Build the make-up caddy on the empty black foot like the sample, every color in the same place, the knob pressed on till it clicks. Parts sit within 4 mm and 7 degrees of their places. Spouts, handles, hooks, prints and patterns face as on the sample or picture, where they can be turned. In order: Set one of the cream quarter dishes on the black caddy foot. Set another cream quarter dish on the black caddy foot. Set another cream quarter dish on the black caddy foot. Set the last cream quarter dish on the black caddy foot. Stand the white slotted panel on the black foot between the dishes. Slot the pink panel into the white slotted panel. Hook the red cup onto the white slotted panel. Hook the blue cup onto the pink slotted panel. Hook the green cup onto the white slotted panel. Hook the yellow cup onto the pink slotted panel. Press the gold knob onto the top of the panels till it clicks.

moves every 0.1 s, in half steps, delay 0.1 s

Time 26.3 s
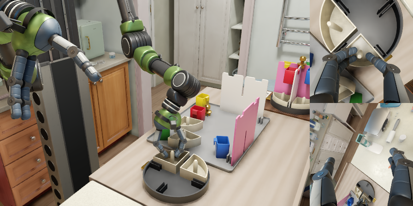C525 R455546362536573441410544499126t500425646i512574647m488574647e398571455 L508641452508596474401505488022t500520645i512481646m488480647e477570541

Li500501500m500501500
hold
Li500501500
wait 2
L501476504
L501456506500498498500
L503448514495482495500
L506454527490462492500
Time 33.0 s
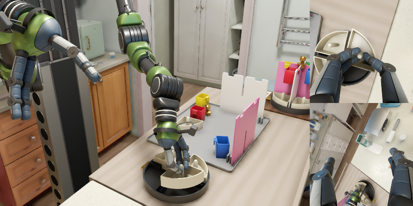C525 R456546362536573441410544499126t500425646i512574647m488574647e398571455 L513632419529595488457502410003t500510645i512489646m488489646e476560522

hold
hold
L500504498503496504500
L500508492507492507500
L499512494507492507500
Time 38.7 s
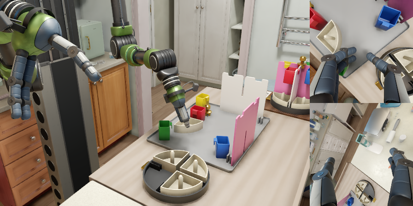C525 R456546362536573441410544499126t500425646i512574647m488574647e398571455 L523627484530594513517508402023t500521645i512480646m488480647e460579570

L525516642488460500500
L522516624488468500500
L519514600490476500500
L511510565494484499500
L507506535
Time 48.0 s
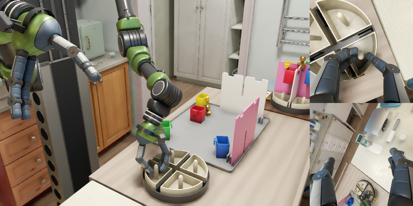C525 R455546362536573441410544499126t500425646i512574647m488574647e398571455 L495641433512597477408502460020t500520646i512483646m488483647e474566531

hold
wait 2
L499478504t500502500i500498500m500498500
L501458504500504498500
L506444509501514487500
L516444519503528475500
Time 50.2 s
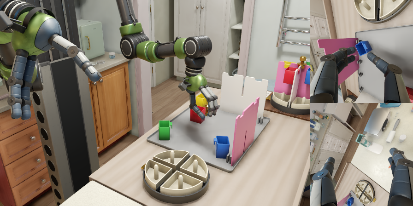C525 R456546362536573441410544499126t500425646i512574647m488574647e398571455 L541617477532582452442557558027t500523646i512478647m488478647e475575557

L585450607526556468500
L581446606530554469500
L581440606535552472500
L579438606542550477500
L579436604547548480500
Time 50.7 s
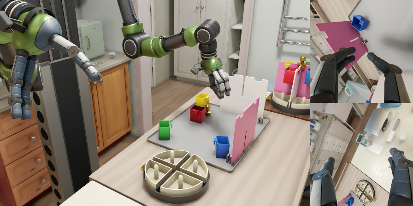C525 R456546362536573441410544499126t500425646i512574647m488574647e398571455 L560607500531583454486552584027t500523646i512478647m488478647e478575560

L581442606550548484500
L583450607548548486500
L584462611547550488500
L584476611542552487500
L580494610536552486500
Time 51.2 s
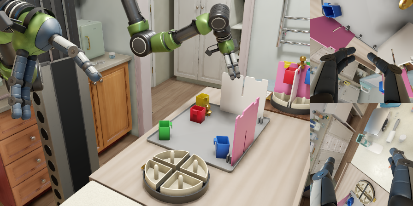C525 R456546362536573441410544499126t500425646i512574647m488574647e398571455 L576597522528592471522523595028t500523646i512478647m488478647e486573560

L577508605530550486500
L564516591522544487500
L549518571514534489500
L532512545507522493500
L515508523
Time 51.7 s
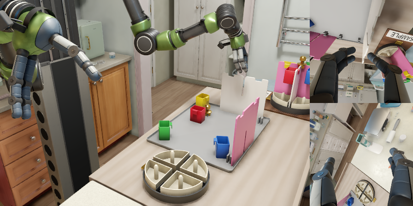C525 R456546362536573441410544499126t500425646i512574647m488574647e398571455 L591598541527594481553502585028t500523646i512478647m488478647e489573564

hold
hold
hold
L498498500500500498500
hold
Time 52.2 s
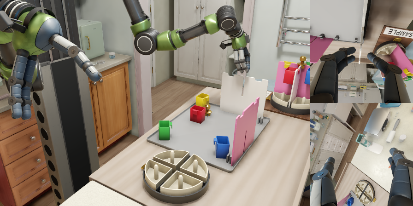C525 R456546362536573441410544499126t500425646i512574647m488574647e398571455 L593599544528594481557500582028t500523646i512478647m488478647e489573565

L496508501t500503500i500497500m500497500
L496528503
L495550503
L496564503
L496566503
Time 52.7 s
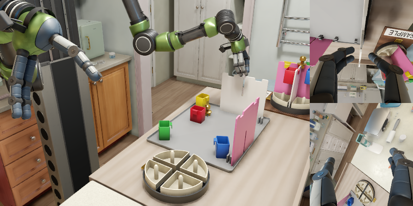C525 R456546362536573441410544499126t500425646i512574647m488574647e398571455 L592602544528594481557500582033t500526646i512476647m488476647e487573566

L498558500
L498544500
L498526500
hold
hold
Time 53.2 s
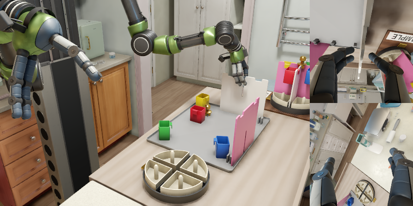C525 R456546362536573441410544499126t500425646i512574647m488574647e398571455 L592613544528594480557500582033t500526646i512475647m488475647e485574567

hold
L498498502
Lt500495500i500504500m500505500
Lt500494500i500505500m500506500
Lt500494500i500505500
Lt500494500i500505500m500506500
Lt500494500i500505500m500506500
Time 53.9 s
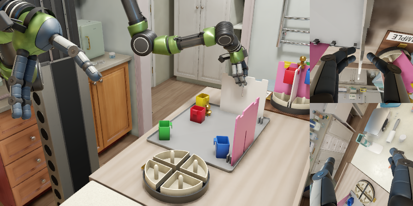C525 R456546362536573441410544499126t500425646i512574647m488574647e398571455 L592614544528594480557500582024t500521646i512479647m488480647e485574567

Lt500494500i500505500m500506500
Lt500494500i500505500m500506500
Lt500494500i500505500m500506500
Lt500494500i500505500m500506500
Lt500494500i500505500m500506500
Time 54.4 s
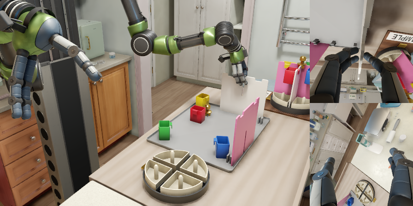C525 R456546362536573441410544499126t500425646i512574647m488574647e398571455 L592614544528594480557500582008t500512646i512486647m488488647e485574567

Lt500495500i500505500m500503500
Lt500500499i500505500m500501499
Lt500494498i500503499m500506498
Lt500486494i500508496m500512495
Lt500479489i500513493m500517492
Lt500478487i500516492m500519491
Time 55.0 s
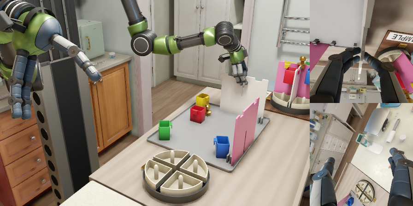C525 R456546362536573441410544499126t500425646i512574647m488574647e398571455 L592614544528594480557500582000t500508646i512491647m488491648e485574567

L498496502
L498476502t500479488
L496454499500502500500m500520491
L485432487500514498500
L469422470501530496500
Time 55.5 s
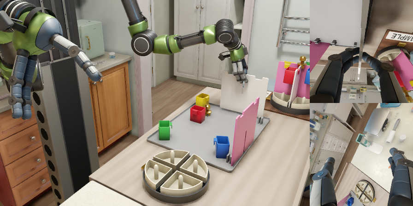C525 R456546362536573441410544499126t500425646i512574647m488574647e398571455 L592610544528594480557500582000t500507645i512491646m488491647e485574567

L446428446502548498500
L430436427500562498500
L418448411500570500500
L414454401500574502500
L413460395501574504500
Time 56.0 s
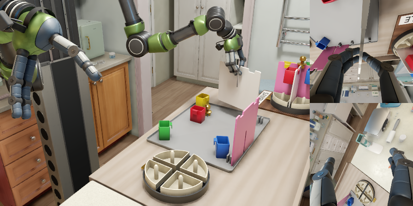C525 R456546362536573441410544499126t500425646i512574647m488574647e398571455 L581597531521594472583499556000t500507645i512491646m488491648e480576567

L412464392499572504500
L412470390499566506500
L411476388499562506500
L413482383499558506500
L413488383499554506500
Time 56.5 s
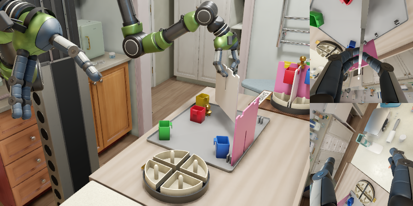C525 R456546362536573441410544499126t500425646i512574647m488574647e398571455 L563592509503594467599502513000t500507645i512491646m488491648e477576565

L414492381500550508500
L414496381502546508500t500480489i500516492m500520490
L414500381502542508500
L415504383501538506500
L414506381499536506500
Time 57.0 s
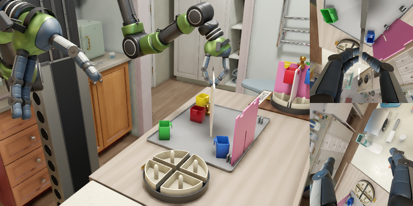C525 R456546362536573441410544499126t500425646i512574647m488574647e398571455 L546591484488595470598506480000t500507645i512491646m488491648e477575558

L415508383499534506500
L415508383499532504500
L413510383499532504500
L413512383498530502500
L415512383498530502500
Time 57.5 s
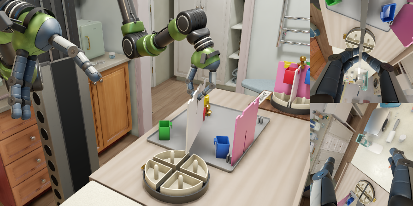C525 R456546362536573441410544499126t500425646i512574647m488574647e398571455 L529594460478594474590510458000t500507645i512491646m488491648e478572548

L416514389498528500500
L423514395496526499500
L438520419496522499500
L456524446496518499500
L476520472
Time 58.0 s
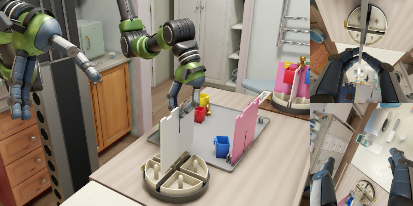C525 R455546362536573441410544499126t500425646i512574647m488574647e398571455 L513597439474594478581509442000t500507645i512491646m488491648e477568537

L488510490
hold
hold
hold
hold
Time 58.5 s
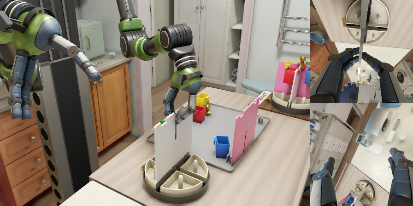C525 R456546362536573441410544499126t500425646i512574647m488574647e398571455 L511600436473594478579508439000t500507645i512491646m488491648e476568535

L502500502496498499500
L506506499494498499500
L506514501
L502520502
L501524504
L498526502
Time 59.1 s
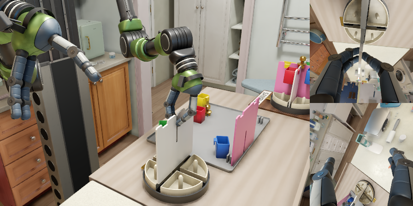C525 R455546362536573441410544499126t500425646i512574647m488574647e398571455 L512602436474593475579507439000t500507645i512491646m488491648e476568536

L498526502
L498524502
L501522504
L501522504
L501520504t500481490i500517492
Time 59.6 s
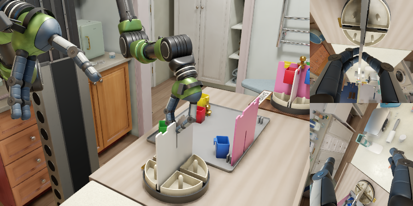C525 R455546362536573441410544499126t500425646i512574647m488574647e398571455 L512607435473593475579507439000t500507645i512491646m488491648e476569537

L501516504
L501512504
L499508504
hold
hold
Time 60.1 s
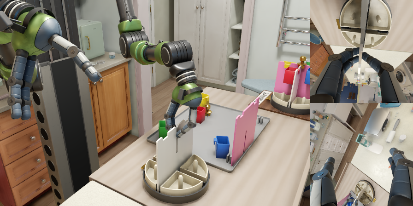C525 R456546362536573441410544499126t500425646i512574647m488574647e398571455 L512611436473593475579507440000t500507645i512491646m488491648e475569538

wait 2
L500500502t500490495i500509496m500511495
Lt500501500i500501500m500501500
Lt500501500i500498500m500498500
Lt500502500i500497500m500497500
Lt500503500i500496500m500496500
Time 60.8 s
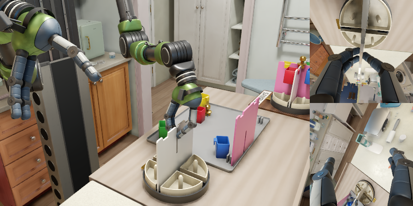C525 R455546362536573441410544499126t500425646i512574647m488574647e398571455 L512611436474593475579506440001t500509646i512490647m488490648e475569538

Lt500509500i500492500m500492500
Lt500516500i500485500m500485499
Li500488500m500488499
hold
hold
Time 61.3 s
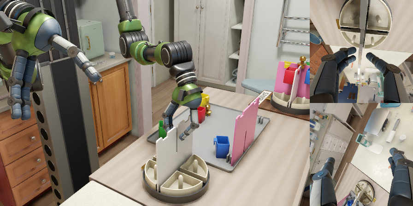C525 R455546362536573441410544499126t500425646i512574647m488574647e398571455 L512612435474593475579506439028t500523646i512477647m488478647e475569538

hold
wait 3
L499476504
L501454504502500500500
L509432506512500500500
L523424512528502498500
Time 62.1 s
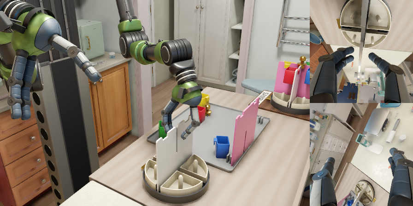C525 R455546362536573441410544499126t500425646i512574647m488574647e398571455 L512609436474593475579506440034t500526646i512475647m488475647e475569537

L552428522546504495500
L579438535561506487500
L605450544565506478500
L619458553563506469500
L626470558553508458500
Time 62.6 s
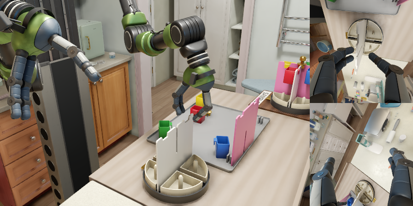C525 R455546362536573441410544499126t500425646i512574647m488574647e398571455 L523596440479598504579520442034t500526646i512475647m488475647e483559524

L631480561543508452500
L632494565532510448500
L630504565528512447500
L624518564526512448500
L615528562525510452500
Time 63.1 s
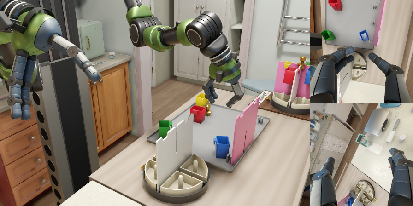C525 R455546362536573441410544499126t500425646i512574647m488574647e398571455 L550593452509594534581513443034t500526646i512475647m488475647e489553519

L597532555522508461500
L575530546518508470500
L547522529512506479500
L524512517
hold
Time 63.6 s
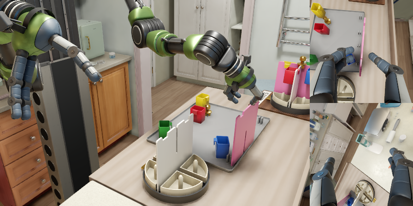C525 R456546362536573441410544499126t500425646i512574647m488574647e398571455 L569598462534582546579501439034t500526646i512475647m488475647e490555522

hold
hold
hold
L498518502
L498538502498498500500
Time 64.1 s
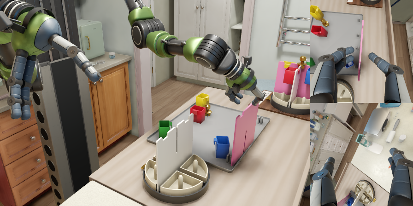C525 R455546362536573441410544499126t500425646i512574647m488574647e398571455 L570599463537581547579500439034t500526646i512475647m488475647e490555522

L499560504
L499568504
L499566504
L499554504
L498534502
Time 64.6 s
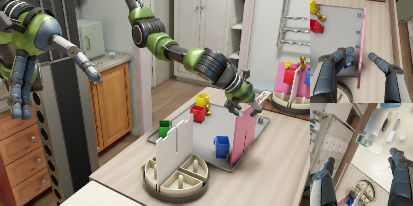C525 R455546362536573441410544499126t500425646i512574647m488574647e398571455 L570611463536581547580500439034t500526646i512475647m488475647e491554521

L498516502
hold
hold
hold
Lt500495500i500505500m500505500
hold
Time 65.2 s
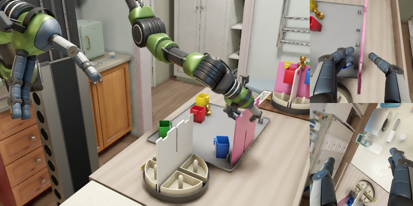C525 R455546362536573441410544499126t500425646i512574647m488574647e398571455 L570614463536581546579499439034t500526646i512475647m488475647e491554521

Lt500495500i500505500m500505500
Lt500495500i500505500m500506500
Lt500495500i500505500m500505500
Lt500495500i500505500m500506500
Lt500495500i500505500m500506500
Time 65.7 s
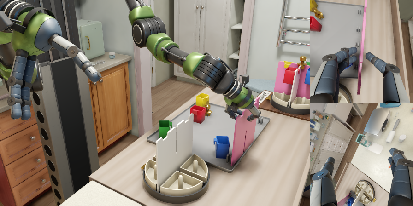C525 R455546362536573441410544499126t500425646i512574647m488574647e398571455 L570614463536581546579499439018t500518646i512482647m488483647e491554521

Lt500495500i500505500m500506500
Lt500495500i500505500m500506500
Lt500495500i500505500m500506500
Lt500495500i500505500m500506500
Lt500494500i500505500m500506500
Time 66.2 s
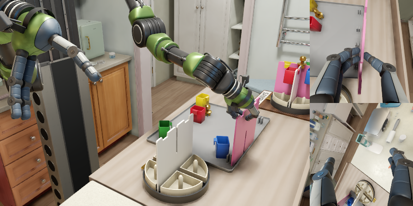C525 R455546362536573441410544499126t500425646i512574647m488574647e398571455 L570614463536581546579499439005t500511646i512489647m488490647e491554521

Lt500500499i500506500m500501499
Lt500493497i500505498m500507497
Lt500481490i500513493m500516492
Lt500471482i500520488m500523488
L499486504t500469480i500522487m500525486
L499464504t500471481
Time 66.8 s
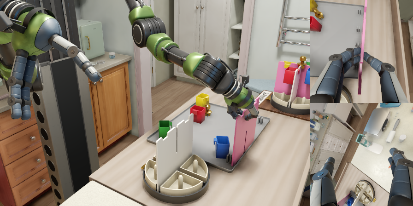C525 R456546362536573441410544499126t500425646i512574647m488574647e398571455 L570614463536581546579500439000t500508645i512492646m488492647e491554521

L501444504496496499500
L501434504488486492500t500472482i500523487
L499438504477472486500
L496450503465456479500
L496462501458444474500
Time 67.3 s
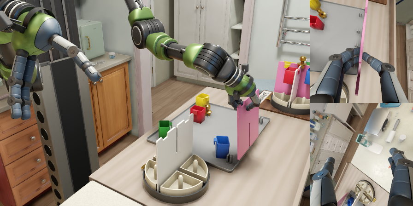C525 R455546362536573441410544499126t500425646i512574647m488574647e398571455 L570604463535583543584492447000t500508645i512492646m488493647e490555522

L496470499452438473500
L497474496450436476500
L497474495448434478500
L494476493447432482500
L492476489446432485500
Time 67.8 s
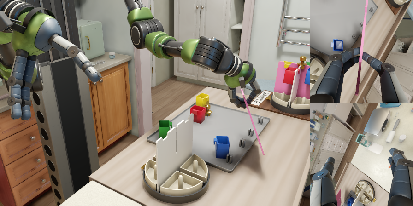C525 R456546362536573441410544499126t500425646i512574647m488574647e398571455 L569599462534590529594467494000t500508645i512492646m488493647e489555522

L491480486447432489500
L490480482445432493500
L487480476446432497500
L486482470445432499500
L483484465445432503500
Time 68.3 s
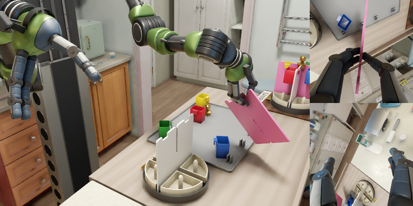C525 R456546362536573441410544499126t500425646i512574647m488574647e398571455 L567596457530595509582469549000t500508645i512492646m488493647e491552519

L481486459446432505500
L479488455447432509500
L478488452447432511500
L475488446448432513500
L472488443450430516500
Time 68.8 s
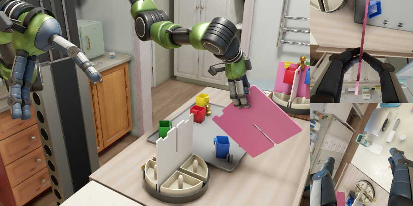C525 R456546362536573441410544499126t500425646i512574647m488574647e398571455 L563594447527595486549499587000t500508645i512492646m488493647e494546514

L469488441451430518500
L467488439453430520500
L463486440453428522500
L461482441456428523500
L458478443456428525500
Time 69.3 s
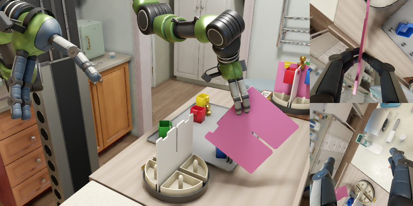C525 R456546362536573441410544499126t500425646i512574647m488574647e398571455 L557592434526591468501533594000t500508644i512492646m488492647e497540510

L453474449458426525500t500473484
L448470456461426527500
L443464463463426526500
L439458470465426528500
L432452479465424528500
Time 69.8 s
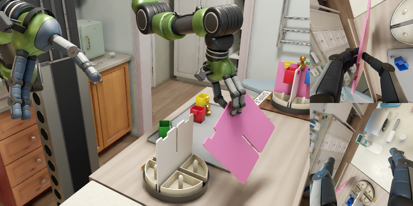C525 R456546362536573441410544499126t500425646i512574647m488574647e398571455 L547587423531585458450552570000t500507644i512492646m488492647e496539509

L426442489467424527500
L421436502467424527500i500524486m500526485
L413428516469422527500
L406422532470422525500
L401418547470420525500
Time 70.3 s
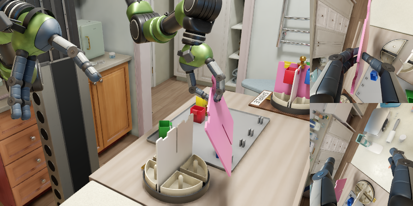C525 R455546362536573441410544499126t500425646i512574647m488574647e398571455 L532575421538582457416550521000t500507644i512492646m488492647e489548514

L398416560472420522500
L402420569472420522500
L409430574470420521500
L423446571468420521500
L435464562465422519500
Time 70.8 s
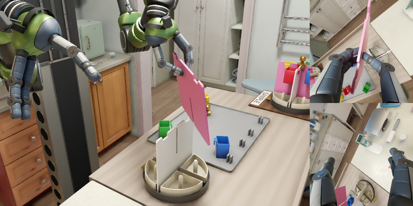C525 R455546362536573441410544499126t500425646i512574647m488574647e398571455 L513560433548580465414536464000t500507644i512492646m488492647e478560522

L453480549465426517500
L466496536464432516500
L480508522468442513500
L491520514475456509500
L495520507483472506500
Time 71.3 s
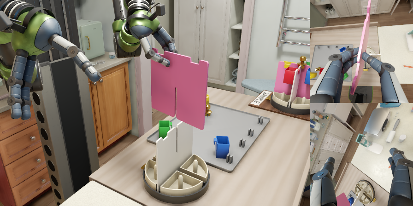C525 R455546362536573441410544499126t500425646i512574647m488574647e398571455 L505557441554579471439513422000t500507644i512492646m488492647e469568532

hold
L499506504t500474485i500525486
hold
hold
hold
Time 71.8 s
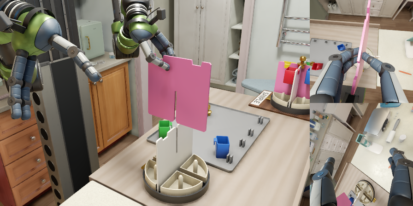C525 R456546362536573441410544499126t500425646i512574647m488574647e398571455 L505560441555578472446508416000t500508644i512492646m488492647e467570536

L496502499507496494500
L493508495512492491500
L493514495513492493500
L496516499
L498518502
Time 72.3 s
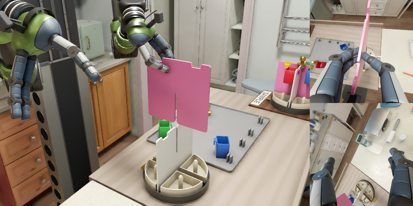C525 R455546362536573441410544499126t500425646i512574647m488574647e398571455 L504562440559578479450514415000t500508644i512492646m488492647e466569534

L499518504
L499522504
L499524504
L499532504
L500540502
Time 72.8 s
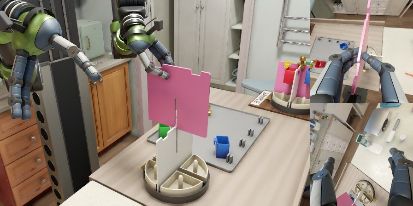C525 R456546362536573441410544499126t500425646i512574647m488574647e398571455 L504566440559578479450515415000t500508644i512492646m488492647e466570536

L500550502
L501556504
L499564506
L499564504
L499560504
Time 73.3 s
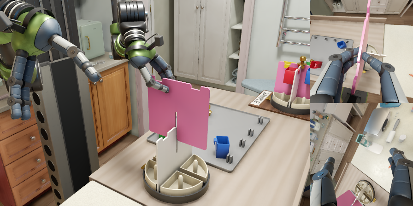C525 R455546362536573441410544499126t500425646i512574647m488574647e398571455 L504578440559578480450515415000t500508644i512492646m488492647e465572541

L499552504t500475486i500525485
L499544504
L499538504
L498534502
L499534504
